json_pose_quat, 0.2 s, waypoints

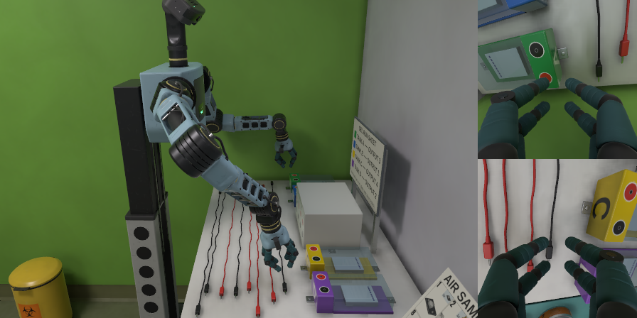R 389 -296 80, 26 11 -96, 95 15 27, 20, tips 19 -18 131, 19 18 131, -19 18 131, -19 -18 131. L 454 435 124, 20 13 -97, -96 21 -17, 19, tips 19 18 131, 19 -18 131, -19 -18 131, -19 18 131. Base. Camera 323 -1250 763, -6 94 -34, 100 5 -2
{"right": {"position": [0.389, -0.296, 0.080], "rotation": [0.062, 0.639, 0.756, 0.126], "gripper": 0.020, "thumb": [0.019, -0.018, 0.131], "index": [0.019, 0.018, 0.131], "middle": [-0.019, 0.018, 0.131], "ring": [-0.019, -0.018, 0.131]}, "left": {"position": [0.454, 0.435, 0.124], "rotation": [0.119, -0.629, 0.768, -0.013], "gripper": 0.019, "thumb": [0.019, 0.018, 0.131], "index": [0.019, -0.018, 0.131], "middle": [-0.019, -0.018, 0.131], "ring": [-0.019, 0.018, 0.131]}, "base": [0.000, 0.000, 0.000]}

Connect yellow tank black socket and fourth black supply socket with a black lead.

{"right": {"position": [0.392, -0.298, 0.066], "rotation": [0.027, 0.680, 0.731, 0.044], "thumb": [0.019, -0.018, 0.132]}, "left": {"position": [0.406, 0.439, 0.082], "rotation": [0.040, -0.684, 0.728, -0.004], "gripper": 0.020, "index": [0.019, -0.019, 0.131], "middle": [-0.019, -0.019, 0.131], "ring": [-0.019, 0.019, 0.131]}}
